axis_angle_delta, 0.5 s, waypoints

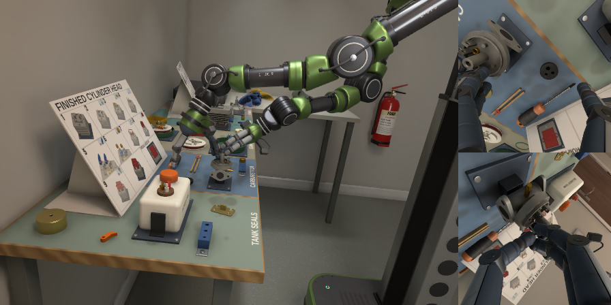R 659 117 100, 67 65 -35, -35 70 62, 0, tips 0 -7 145, 12 8 147, -12 4 146. L 739 174 85, -5 -13 -99, 77 63 -12, 125, tips 0 72 145, 12 -70 146, -12 -70 147. Base. Camera 607 1033 426, 4 -94 -34, -99 -7 9

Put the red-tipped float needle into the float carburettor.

right position: 0.4 -0.6 0.3; thumb: 0.0 0.1 0.0; index: 0.0 -0.3 -0.1; middle: 0.0 0.0 0.0
left position: 0.4 -0.5 0.3; gripper: 12.6; thumb: 0.0 0.0 0.0; index: 0.0 0.0 0.0; middle: 0.0 0.0 0.0
base: 0.0 0.0 0.0
